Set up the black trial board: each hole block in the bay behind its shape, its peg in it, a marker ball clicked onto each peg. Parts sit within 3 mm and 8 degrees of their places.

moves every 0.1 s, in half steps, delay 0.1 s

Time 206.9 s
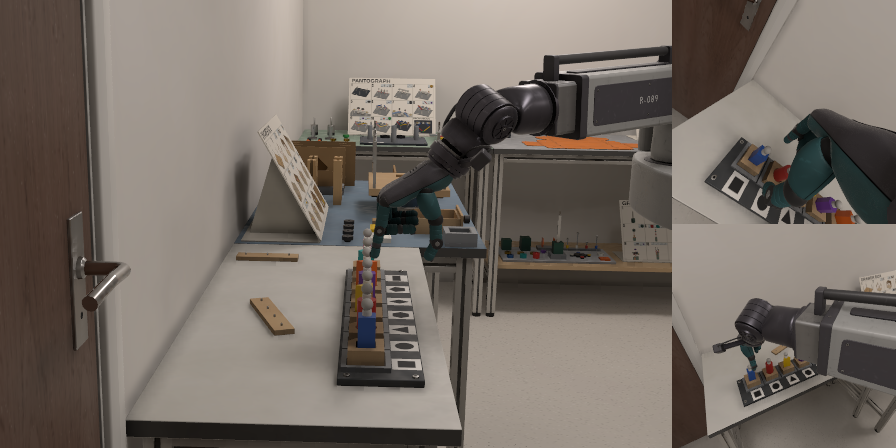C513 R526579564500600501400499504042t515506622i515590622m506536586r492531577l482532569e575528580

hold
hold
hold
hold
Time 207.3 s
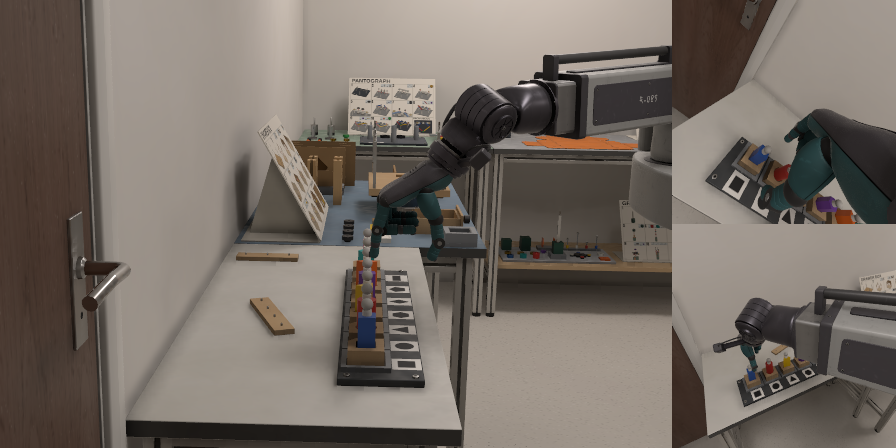C513 R526579564500600500400500504043t515505622i515590622m506536586r492531578l482533570e575528581

hold
hold
hold
hold
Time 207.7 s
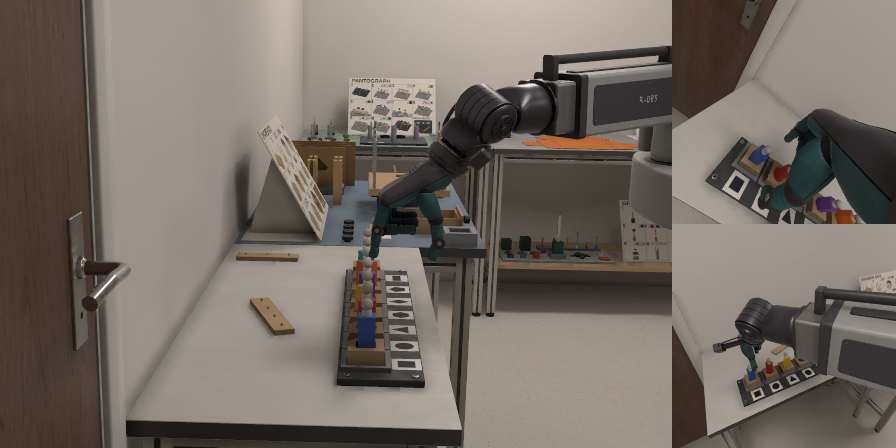C513 R526579564500600500400500504043t515505622i515590622m506536586r492531578l482533570e575528581

hold
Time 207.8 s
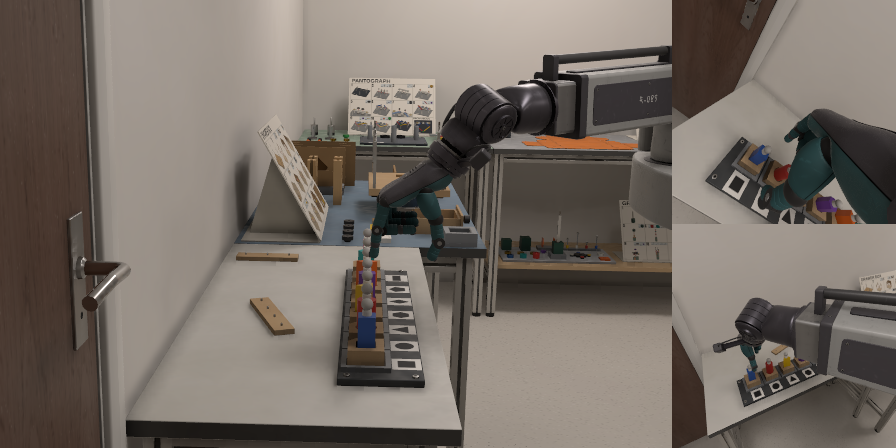C513 R526579564500600500400500504043t515505622i515590622m506536586r492531578l482533570e575528581

hold
hold
hold
hold
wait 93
done
